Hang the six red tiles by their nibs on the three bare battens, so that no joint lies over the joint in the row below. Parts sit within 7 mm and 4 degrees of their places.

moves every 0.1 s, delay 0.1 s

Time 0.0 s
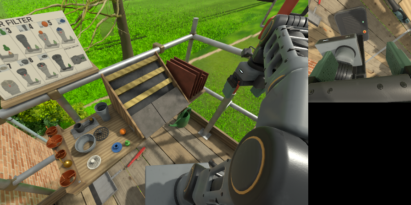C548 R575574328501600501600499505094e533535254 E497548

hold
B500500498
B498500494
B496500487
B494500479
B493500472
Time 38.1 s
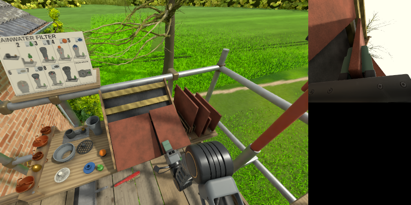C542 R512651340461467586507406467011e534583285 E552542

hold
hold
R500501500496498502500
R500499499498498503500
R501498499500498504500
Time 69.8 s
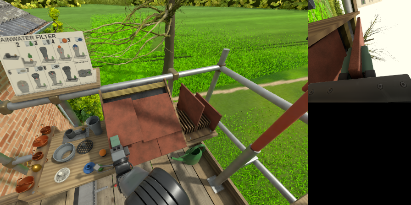C542 R448630334460468586511405470011e499573260 E552542

R500498503
R500501507504500499500
R500505509
R500506508504501499500
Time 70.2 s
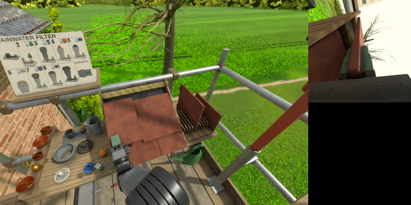C542 R448632336460469586511405470011e499574261 E552542

R498505506
R496503504
R496503503
R497504502
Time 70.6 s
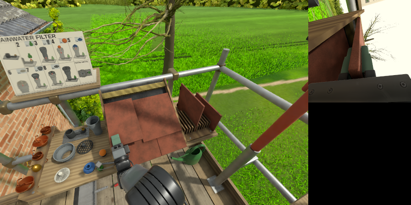C542 R447635338461469586511405470011e498578263 E552542

R498506503
R499506503
R500505501
R502502497
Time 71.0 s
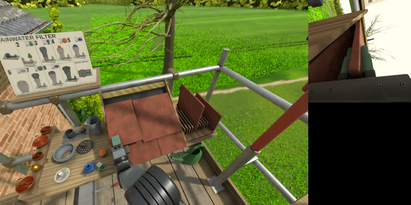C542 R446639340461469587511405470011e497582264 E552542

R502500495
R502499496504500498500
hold
hold
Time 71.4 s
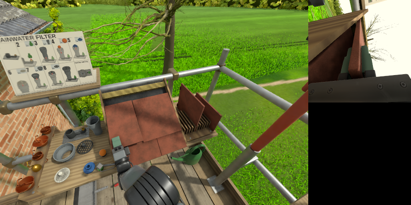C542 R447640339461468586510405469011e497583265 E552542

hold
R501499498501500499519
hold
hold
hold
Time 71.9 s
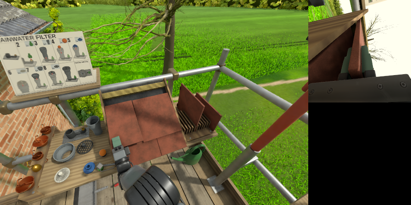C542 R447640339461468586510405470011e497583265 E552542

hold
hold
hold
hold
